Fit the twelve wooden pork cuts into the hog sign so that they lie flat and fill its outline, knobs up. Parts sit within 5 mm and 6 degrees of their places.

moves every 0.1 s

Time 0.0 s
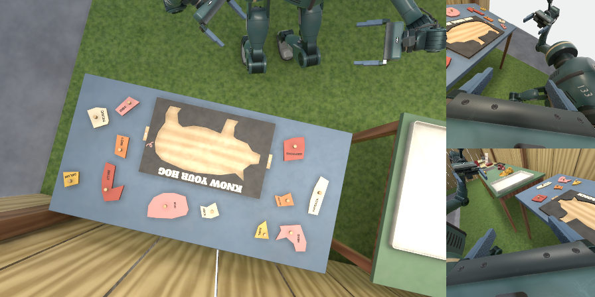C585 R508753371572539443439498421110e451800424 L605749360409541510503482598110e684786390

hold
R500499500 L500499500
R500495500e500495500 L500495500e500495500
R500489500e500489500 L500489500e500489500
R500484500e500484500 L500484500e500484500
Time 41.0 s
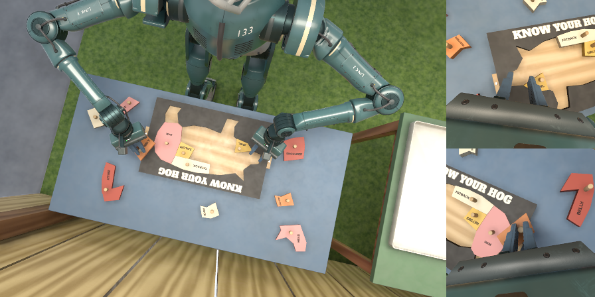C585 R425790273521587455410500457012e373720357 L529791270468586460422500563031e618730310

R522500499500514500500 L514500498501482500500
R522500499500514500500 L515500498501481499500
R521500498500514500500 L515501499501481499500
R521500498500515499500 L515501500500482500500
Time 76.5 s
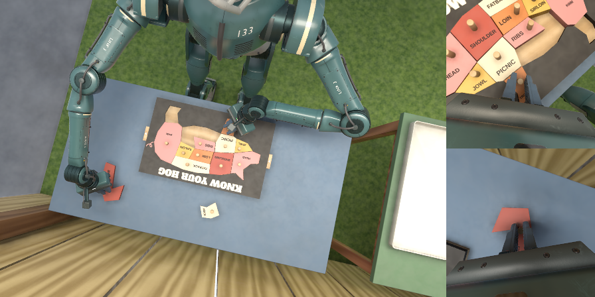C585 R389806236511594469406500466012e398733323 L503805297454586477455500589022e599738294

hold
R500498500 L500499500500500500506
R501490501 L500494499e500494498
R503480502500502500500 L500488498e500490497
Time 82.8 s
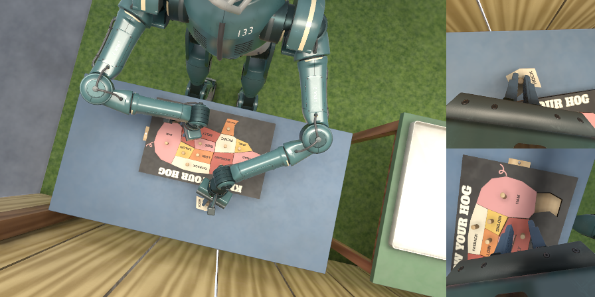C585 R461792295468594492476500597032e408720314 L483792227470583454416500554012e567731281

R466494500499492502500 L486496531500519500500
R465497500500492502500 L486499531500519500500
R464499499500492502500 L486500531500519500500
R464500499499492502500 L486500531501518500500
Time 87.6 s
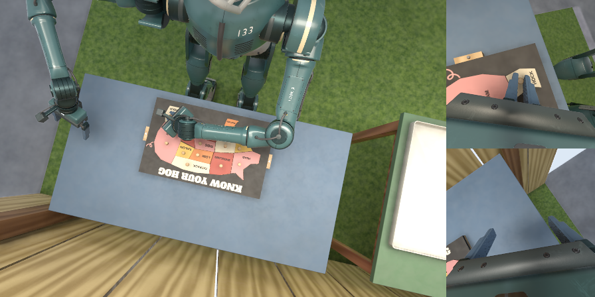C585 R367776292473586458416500554110e369713388 L447805311460584536567500574012e542741285

L500500500500500500500
hold
L500499500500500500506
L500492499
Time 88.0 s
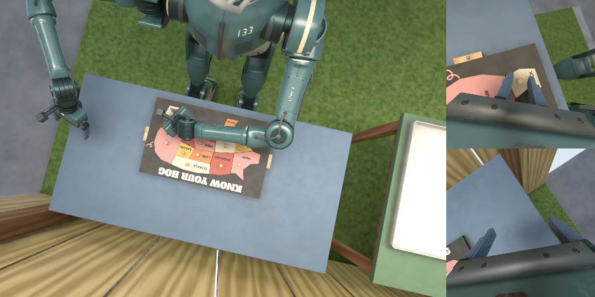C585 R367776292473586458416500554110e369713388 L447804311460584537568500573032e542741285

L502483498500499500500
L506475494500497500500
L511470489500494500540
L518470482500490500540
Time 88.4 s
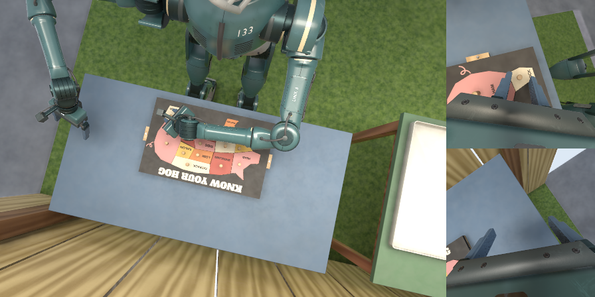C585 R367776292473586458416500554110e369713388 L450794308458584535564500577041e547735282

L523473478500488500540
L522473479500489500540
L517472483500491500540
L512476488501494500540
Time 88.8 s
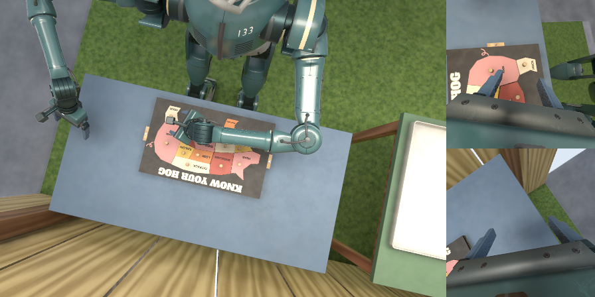C585 R367776292473586458416500554110e369713388 L459782300453584527551501586077e559727279

L509483492501496499534
L506489494500497499500
L503494497500498500500
L501497499
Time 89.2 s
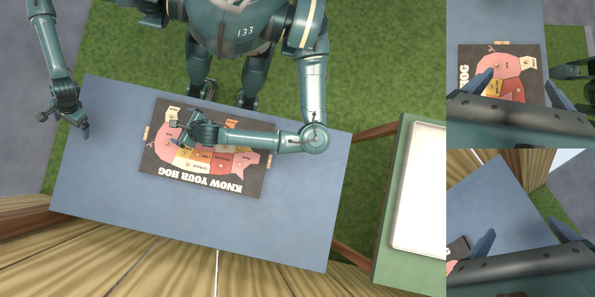C585 R367776292473586458416500554110e369714388 L462777297452584525546500589110e563724279

hold
hold
hold
hold
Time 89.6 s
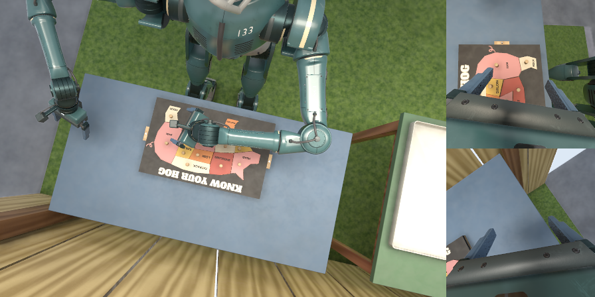C585 R367776292473586458416500554110e369713388 L462776297452584525546500589110e563724279

hold
hold
hold
hold
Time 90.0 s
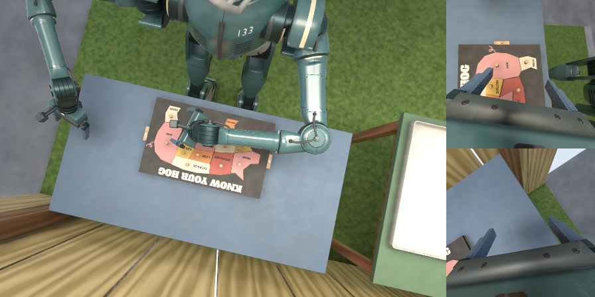C585 R367776292473586458416500554110e369713388 L462776297452584525546500589110e563724279

done
